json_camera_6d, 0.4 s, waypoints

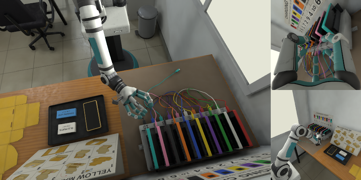R 47 98 659, 73 66 -20, 16 12 98, 65, tips 0 -38 147, 37 -12 147, 23 31 147, -27 36 146, -37 -12 146. Base. Camera 1599, -2 -39 -92
{"arm": {"position": [0.047, 0.098, 0.659], "rotation": [-0.667, 0.744, 0.019, 0.159, 0.117, 0.980], "gripper": 0.065, "thumb": [0.000, -0.038, 0.147], "index": [0.037, -0.012, 0.147], "middle": [0.023, 0.031, 0.147], "ring": [-0.027, 0.036, 0.146], "little": [-0.037, -0.012, 0.146]}, "base": [0.000, 0.000, 0.000]}

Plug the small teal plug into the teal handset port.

{"arm": {"position": [0.023, 0.076, 0.649], "rotation": [-0.666, 0.746, 0.020, 0.160, 0.116, 0.980], "gripper": 0.062, "thumb": [0.000, -0.038, 0.147], "index": [0.037, -0.012, 0.147], "middle": [0.022, 0.032, 0.147], "ring": [-0.023, 0.032, 0.147], "little": [-0.037, -0.012, 0.147]}, "base": [0.000, 0.000, 0.000]}
